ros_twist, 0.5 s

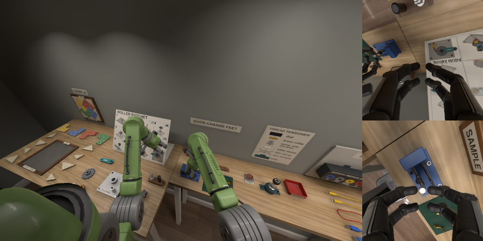R 504 81 60, 0 0 -100, 90 -44 0, 17, tips 19 -16 131, 18 17 130, -18 16 131, -18 -16 131. L 529 296 157, 38 -22 -90, 29 95 -10, 10, tips 18 13 147, 18 -13 147, -18 -13 146, -18 13 147. Base. Camera 116 30 704, 77 26 -59, 32 -95 0

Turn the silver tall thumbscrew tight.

right_twist: {linear: {x: 0.034, y: 0.006, z: 0.000}, angular: {x: 0.00, y: 0.01, z: 2.15}}
right_gripper: {position: 0.017}
right_thumb: {thumb_x: 0.000, thumb_y: 0.000, thumb_z: 0.000}
right_index: {index_x: 0.000, index_y: 0.000, index_z: 0.000}
right_middle: {middle_x: 0.000, middle_y: 0.000, middle_z: 0.000}
right_ring: {ring_x: 0.000, ring_y: 0.000, ring_z: 0.000}
left_twist: {linear: {x: 0.000, y: 0.000, z: 0.000}, angular: {x: 0.00, y: 0.00, z: 0.00}}
left_gripper: {position: 0.011}
left_thumb: {thumb_x: 0.000, thumb_y: 0.000, thumb_z: 0.000}
left_index: {index_x: 0.000, index_y: 0.000, index_z: 0.000}
left_middle: {middle_x: 0.000, middle_y: 0.000, middle_z: 0.000}
left_ring: {ring_x: 0.000, ring_y: 0.000, ring_z: 0.000}
cmd_vel: {linear: {x: 0.000, y: 0.000}, angular: {z: 0.000}}
